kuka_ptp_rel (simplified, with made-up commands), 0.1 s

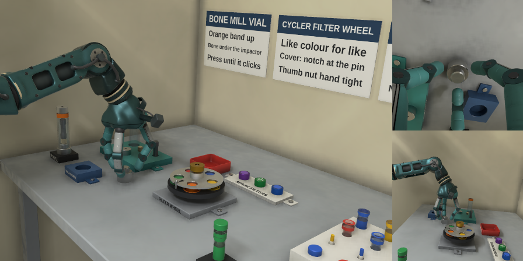R joints 14 12 93 -16 -68 -155, 492 -131 885, 0 0 -100, -79 61 0, 45, tips 0 -31 152, 26 15 153, -26 15 152. Torso joints 775. Camera -219 -657 1230, 86 43 -28, 46 -89 5

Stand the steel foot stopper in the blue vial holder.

PTP_REL {A1 0.01, A2 -0.04, A3 -0.56, A4 -0.07, A5 0.58, A6 0.17}
